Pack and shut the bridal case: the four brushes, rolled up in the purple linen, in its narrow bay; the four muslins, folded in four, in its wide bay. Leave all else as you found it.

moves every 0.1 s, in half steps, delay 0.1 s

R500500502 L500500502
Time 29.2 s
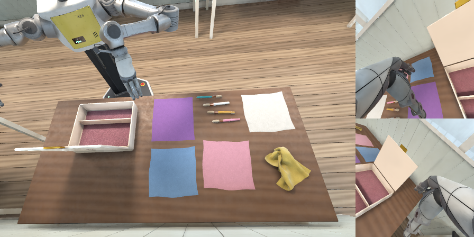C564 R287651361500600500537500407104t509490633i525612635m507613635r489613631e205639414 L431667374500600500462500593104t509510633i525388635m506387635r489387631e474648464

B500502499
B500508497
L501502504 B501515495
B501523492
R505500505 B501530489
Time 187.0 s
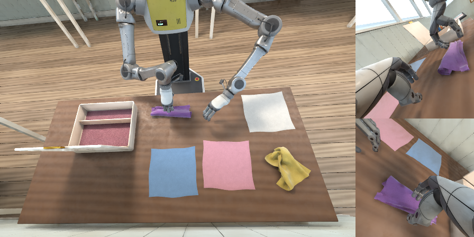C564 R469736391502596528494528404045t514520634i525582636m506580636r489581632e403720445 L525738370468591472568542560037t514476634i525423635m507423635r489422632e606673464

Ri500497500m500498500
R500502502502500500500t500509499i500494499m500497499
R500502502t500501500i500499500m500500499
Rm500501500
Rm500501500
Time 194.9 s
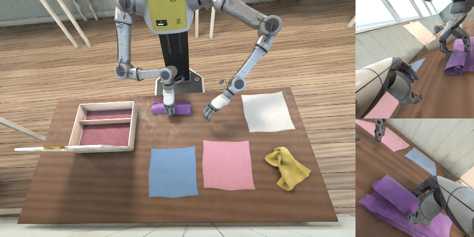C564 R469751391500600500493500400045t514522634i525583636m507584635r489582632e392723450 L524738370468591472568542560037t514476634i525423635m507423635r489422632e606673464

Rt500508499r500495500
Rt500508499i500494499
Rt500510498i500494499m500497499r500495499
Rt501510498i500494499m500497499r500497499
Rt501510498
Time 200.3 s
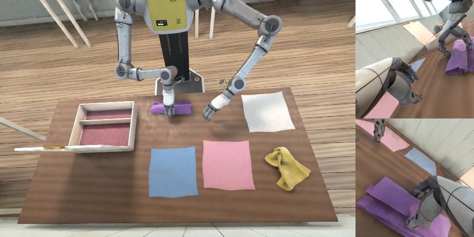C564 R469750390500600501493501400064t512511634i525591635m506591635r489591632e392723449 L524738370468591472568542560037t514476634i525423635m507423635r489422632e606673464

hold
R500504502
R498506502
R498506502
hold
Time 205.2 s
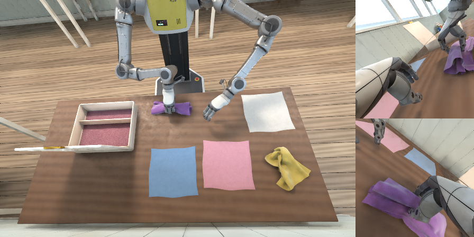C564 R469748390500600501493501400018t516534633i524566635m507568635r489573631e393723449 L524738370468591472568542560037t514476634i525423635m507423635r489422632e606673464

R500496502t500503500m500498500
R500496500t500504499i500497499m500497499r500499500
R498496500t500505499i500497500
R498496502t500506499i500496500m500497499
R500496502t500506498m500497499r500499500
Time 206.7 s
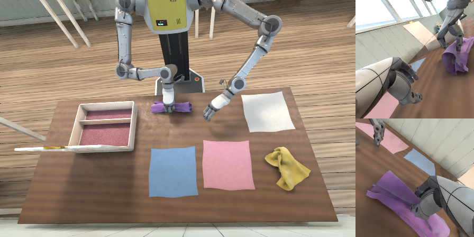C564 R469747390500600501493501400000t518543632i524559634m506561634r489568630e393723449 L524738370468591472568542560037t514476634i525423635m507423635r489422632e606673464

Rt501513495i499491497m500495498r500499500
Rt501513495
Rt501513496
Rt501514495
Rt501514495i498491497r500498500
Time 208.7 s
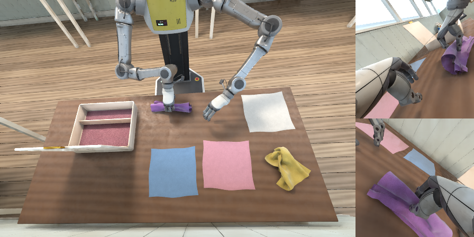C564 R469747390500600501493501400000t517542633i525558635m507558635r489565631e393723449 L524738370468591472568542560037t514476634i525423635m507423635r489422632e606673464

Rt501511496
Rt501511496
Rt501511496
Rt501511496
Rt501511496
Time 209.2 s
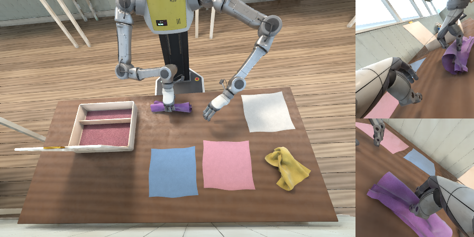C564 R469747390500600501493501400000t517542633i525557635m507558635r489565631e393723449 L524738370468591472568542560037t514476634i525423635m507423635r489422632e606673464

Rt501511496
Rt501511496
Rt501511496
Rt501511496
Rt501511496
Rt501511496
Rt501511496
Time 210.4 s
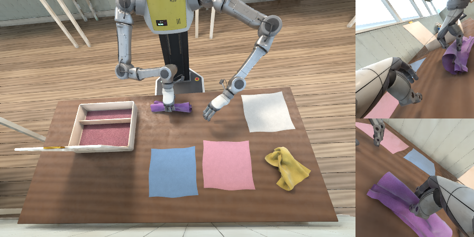C564 R469747390500600501493501400000t517542633i525558635m507558635r489565631e393723449 L524738370468591472568542560037t514476634i525423635m507423635r489422632e606673464

Rt501511496
Rt501511496
Rt501511496
Rt501511496
Rt501511496
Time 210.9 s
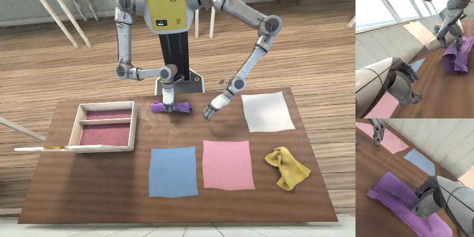C564 R469747390500600501493501400000t517542633i525558635m507558635r489565631e393723449 L524738370468591472568542560037t514476634i525423635m507423635r489422632e606673464

Rt501511496
Rt501511496
Rt501511496
Rt501511496
Rt501511496
Rt501511496
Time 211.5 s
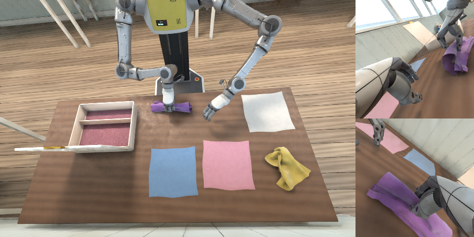C564 R469747390500600501493501400000t517542633i525557635m507558635r489565631e393723449 L524738370468591472568542560037t514476634i525423635m507423635r489422632e606673464

Rt501511496
Rt501511496
Rt501511496
Rt501511496
Rt501511496
Rt501511496
Rt501511496
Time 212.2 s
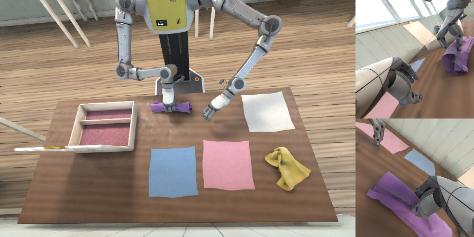C564 R469747390500600501493501400000t517542633i525557635m507558635r489565631e393723449 L524738370468591472568542560037t514476634i525423635m507423635r489422632e606673464

Rt501511496
Rt501511496
Rt501511496
Rt501511496
Rt501511496
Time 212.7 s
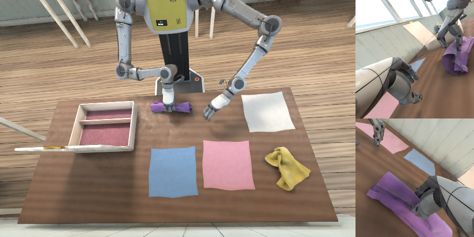C564 R469747390500600501493501400000t517542633i525557635m507558635r489565631e393723449 L524738370468591472568542560037t514476634i525423635m507423635r489422632e606673464

Rt501511496
Rt501511496
Rt501511496
Rt501511496
Rt501511496
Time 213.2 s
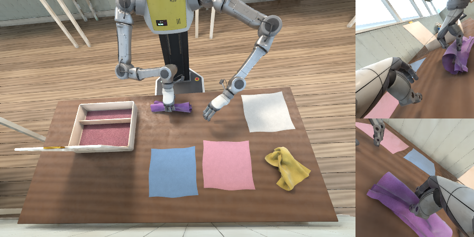C564 R469747390500600501493501400000t517542633i525557635m507558635r489565631e393723449 L524738370468591472568542560037t514476634i525423635m507423635r489422632e606673464

Rt501511496
Rt501511496
Rt501511496
Rt501511496
Rt501511496
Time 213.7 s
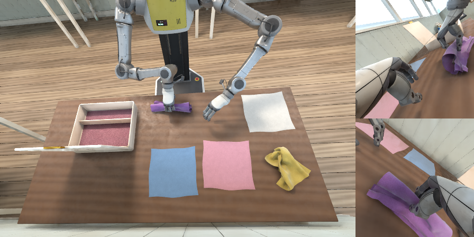C564 R469747390500600501493501400000t517542633i525557635m507558635r489565631e393723449 L524738370468591472568542560037t514476634i525423635m507423635r489422632e606673464

Rt501511496
Rt501511496
Rt501511496
Rt501511496
Rt501511496
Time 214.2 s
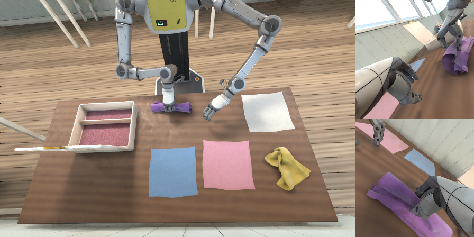C564 R469747390500600501493501400000t517542633i525557635m507558635r489565631e393723449 L524738370468591472568542560037t514476634i525423635m507423635r489422632e606673464

Rt501511496
Rt501511496
Rt501511496
Rt501511496
Rt501511496
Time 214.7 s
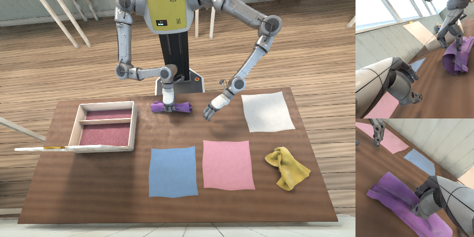C564 R469747390500600501493501400000t517542633i525557635m507558635r489565631e393723449 L524738370468591472568542560037t514476634i525423635m507423635r489422632e606673464

Rt501511496
Rt501511496
Rt501511496
Rt501511496
Rt501511496
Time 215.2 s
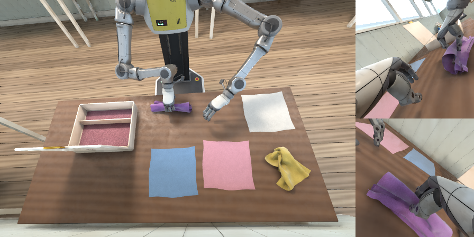C564 R469747390500600501493501400000t517542633i525557635m507558635r489565631e393723449 L524738370468591472568542560037t514476634i525423635m507423635r489422632e606673464

Rt501511496
Rt501511496
Rt501511496
Rt501511496
Rt501511496
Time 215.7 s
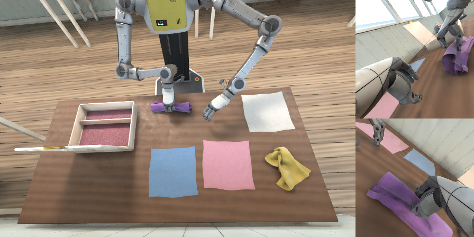C564 R469747390500600501493501400000t517542633i525557635m507558635r489565631e393723449 L524738370468591472568542560037t514476634i525423635m507423635r489422632e606673464

Rt501511496
Rt501511496
Rt501511496
Rt501511496
Rt501511496
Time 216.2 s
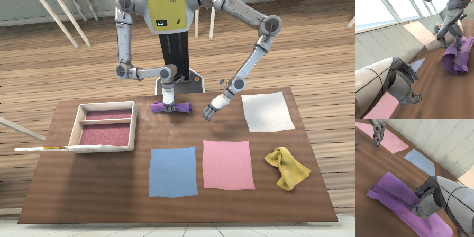C564 R469747390500600501493501400000t517542633i525557635m507558635r489565631e393723449 L524738370468591472568542560037t514476634i525423635m507423635r489422632e606673464

Rt501511496
Rt501511496
Rt501511496
Rt501511496
Rt501511496
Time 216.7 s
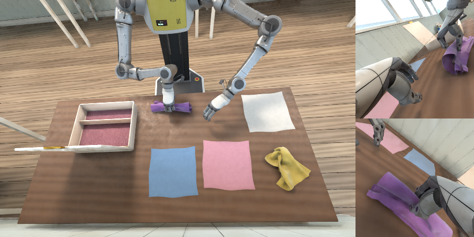C564 R469747390500600501493501400000t517542633i525557635m507558635r489565631e393723449 L524738370468591472568542560037t514476634i525423635m507423635r489422632e606673464

Rt501511496
Rt501511496m500496498
Rt501511496
R498498502t501511496
Rt501511496
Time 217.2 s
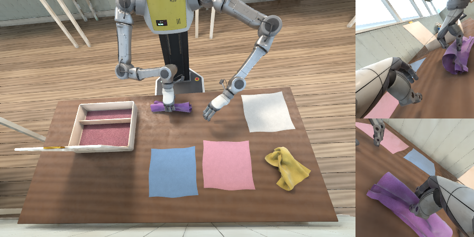C564 R469747390500600501493501400000t517542633i525557635m507558635r489565631e393723449 L524738370468591472568542560037t514476634i525423635m507423635r489422632e606673464

R500496502t501511496
R500494502t501511496
R500492502t501511496
R498492502t501511496
R500492502t501511496
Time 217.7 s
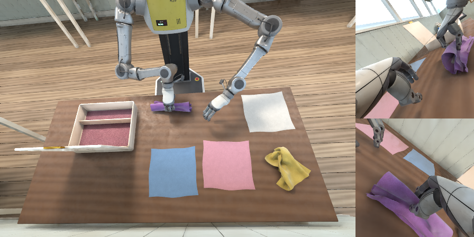C564 R469745390500600501493501400000t517542633i525557635m507558635r489565631e393722448 L524738370468591472568542560037t514476634i525423635m507423635r489422632e606673464

R500492502t501511496
R500490502t501511496
R500492502t501511496
R500492502500500502500t501512496i498492497
R498492502t501514495i498491497
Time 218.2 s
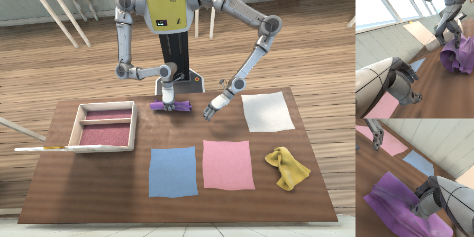C564 R469743390500600501493501400000t517542633i525557635m507558635r489565631e394722447 L524738370468591472568542560037t514476634i525423635m507423635r489422632e606673464

R498492502t501516494i497490496m499495498
R498494502t501517494i497489496r500498499
R500494502t501517494
Rt501517493m500495497
R500498502t501517493i498488495m500494497
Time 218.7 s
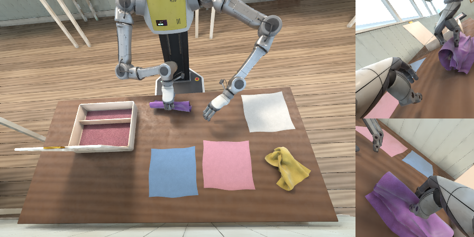C564 R469741390499600501493501400000t517543633i524558635m506558635r489565631e394721447 L524738370468591472568542560037t514476634i525423635m507423635r489422632e606673464

Rt501517493r500499500
Rt501517493
Rt501517493
Rt501517493r500498499
Rt501517493
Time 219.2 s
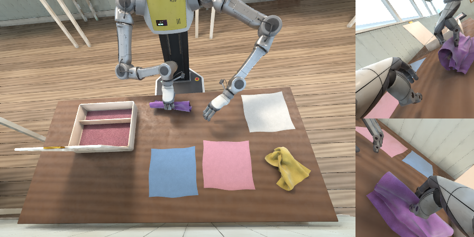C564 R469741390499600501493501400000t517543633i524558635m507558635r489565631e394721447 L524738370468591472568542560037t514476634i525423635m507423635r489422632e606673464

Rt501518493
Rt501518493r500499500
Rt501518493
Rt501518493
Rt501518493r500498499
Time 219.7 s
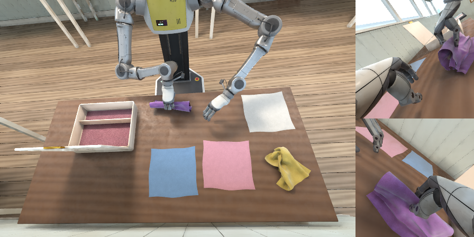C564 R469741390499600501493501400000t517543633i524558635m507557635r489565631e394721447 L524738370468591472568542560037t514476634i525423635m507423635r489422632e606673464

Rt501518493
Rt501518493
Rt501518493
Rt501518493r500499500
Rt501518493
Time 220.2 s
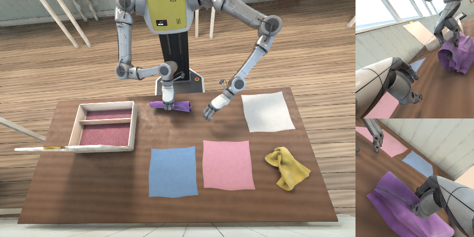C564 R469741390499600501493501400000t517543633i524558635m507557635r489564631e394721447 L525738370468591472568542560037t514476634i525423635m507423635r489422632e606673464

Rt501518493
Rt501518493
Rt501518493r500498499
R498498502t501518493
Rt501518493
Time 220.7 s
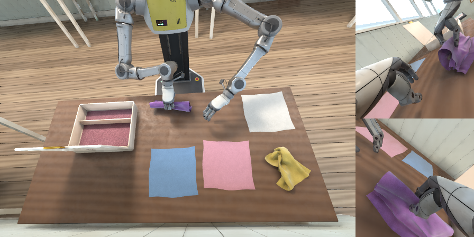C564 R469741390499600501493501400000t517543633i524557635m507557635r489564631e394721447 L524738370468591472568542560037t514476634i525423635m507423635r489422632e606673464

R500498500t501518493
R500496500t501518493
R498492502t501518493
R498490502t501518493
R498490502t501518493
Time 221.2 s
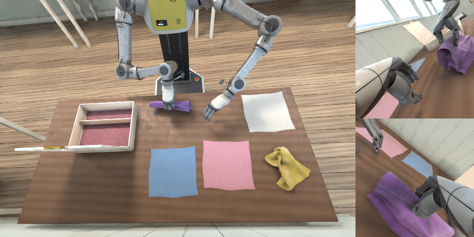C564 R469739390499600501493501400000t517543633i524557635m507557635r489564631e394720446 L525738370468591472568542560037t514476634i525423635m507423635r489422632e606673464

R500490502t501518493
R500490500t501518493
R500490500t501518493
R498492502t501518493
R498492502500498498500t501518493e495492495
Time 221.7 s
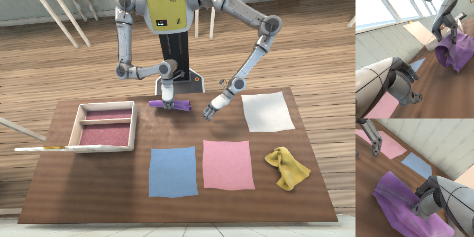C564 R469737390499600501493501400000t517543633i524557635m507557635r489564631e395720445 L525738370468591472568542560037t514476634i525423635m507423635r489422632e606673464

R498490502t501518493e495492493
R500490502t501518493
R500492502t501518493
R498492500t501518493
R498492500t501518493
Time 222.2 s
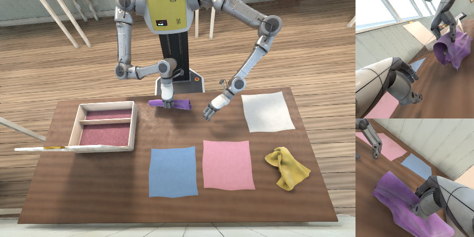C564 R470734390500600501494501400000t517543633i524557635m507557635r489564631e394718444 L525738370468591472568542560037t514476634i525423635m507423635r489422632e606673464

Rt501518493
R500498502t501518493
Rt501518493
Rt501518493
Rt501518493
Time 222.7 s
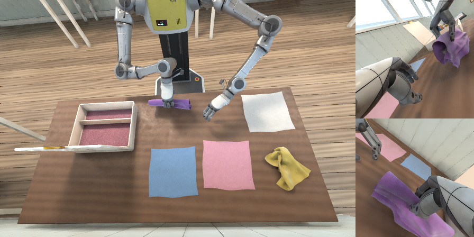C564 R469733390500600501494501400000t517543633i524557635m507557635r489564631e395718444 L525738370468591472568542560037t514476634i525423635m507423635r489422632e606673464

Rt501518493
Rt501518493
Rt501518493
Rt501518493
Rt501518493
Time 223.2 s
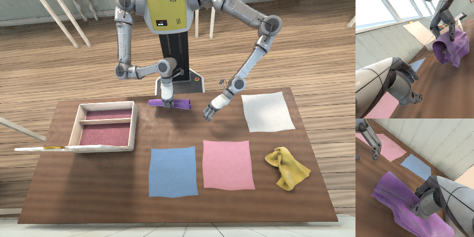C564 R469733390500600501494501400000t517543633i524557635m507557635r489564631e395718444 L525738370468591472568542560037t514476634i525423635m507423635r489422632e606673464

Rt501518493
Rt501518493
Rt501518493
Rt501518493
Rt501518493
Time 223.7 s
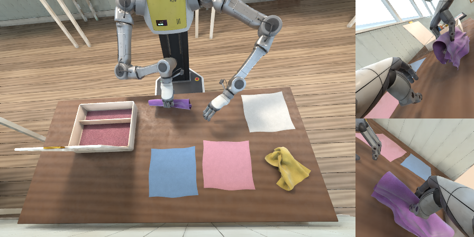C564 R469733390500600501494501400000t517543633i524557635m507557635r489564631e395718444 L524738370468591472568542560037t514476634i525423635m507423635r489422632e606673464

Rt501518493
Rt501518493
Rt501518493
Rt501518493
Rt501518493
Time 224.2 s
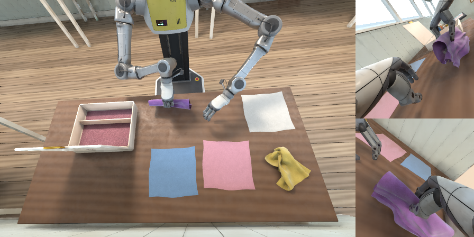C564 R469733390500600501494501400000t517543633i524557635m507557635r489564631e395718444 L524738370468591472568542560037t514476634i525423635m507423635r489422632e606673464

Rt501518493
Rt501518493
Rt501518493
Rt501518493
Rt501518493
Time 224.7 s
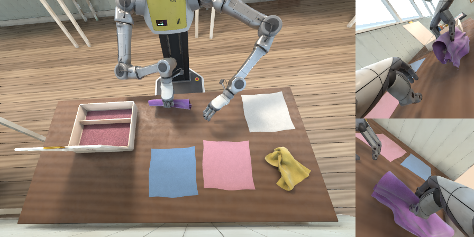C564 R469733390500600501494501400000t517543633i524557635m507557635r489564631e395718444 L524738370468591472568542560037t514476634i525423635m507423635r489422632e606673464

Rt501518493
Rt501518493
Rt501518493
R498498502t501518493
R498496502t501518493
R498494502t501518493
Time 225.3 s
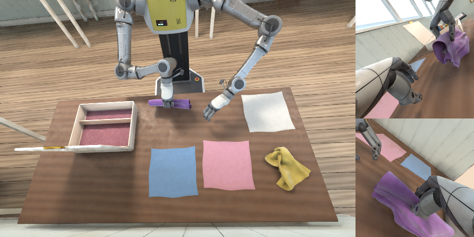C564 R469733390500600501494501400000t517543633i524557635m507557635r489564631e395718443 L524738370468591472568542560037t514476634i525423635m507423635r489422632e606673464

R496486501t501518493
R494478499t501518493
R492472497t501518493
R490466497t501518493
R488462496t501518493
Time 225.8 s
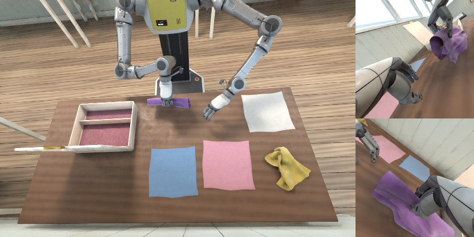C564 R468727389500600501494501400000t517543633i524557635m507557635r489564631e395716441 L525738370468591472568542560037t514476634i525423635m507423635r489422632e606673464

R486460496498498502500t501518493
R481462493t501518493
R477466491500498500500t501518493e484478488
R473470488t501518493
R469472488t501518493
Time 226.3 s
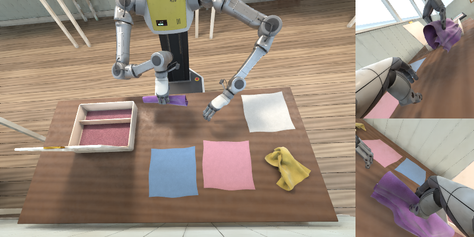C564 R463717386500600500496500400000t517543633i524557635m507557635r489564631e392710438 L525738370468591472568542560037t514476634i525423635m507423635r489422632e606673464

R467476487500498500500t501518493
R465478487t501518493
R463480487500498500500t501518493
R463482487t501518493
R463484489500498500500t501518493
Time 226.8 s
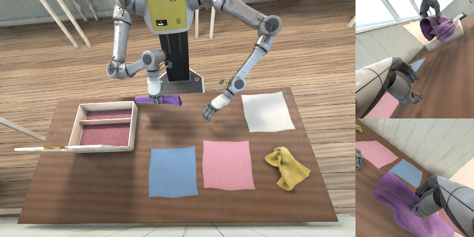C564 R455711383500600500497500400000t517543633i524557635m507557635r489564631e387708438 L524738370468591472568542560037t514476634i525423635m507423635r489422632e606673464

R461486489t501518493
R459488488t501518493
R461492491500498500500t501518493
R459494490t501518493
R459496490t501518493e465490507
